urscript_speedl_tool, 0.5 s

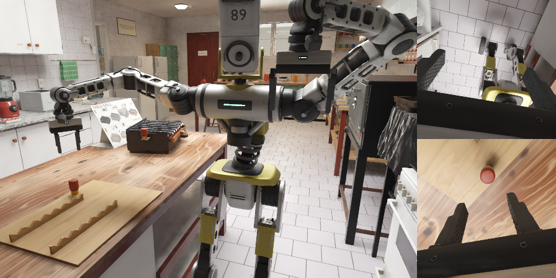R -547 325 1038, 1 100 0, -82 0 -57, 56. L 208 100 636, 0 100 0, -94 0 35, 110. Base. Camera 527, 0 27 96, 100 1 0

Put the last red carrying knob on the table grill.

speedl(in_tool([0.008, 0.007, 0.154, 0.00, 0.00, 0.00]), a=5) # right
rq_move(125) # right
speedl(in_tool([0.000, 0.000, 0.000, 0.00, 0.00, 0.00]), a=5) # left
rq_move(0) # left
set_base([0.000, 0.000, 0.000])
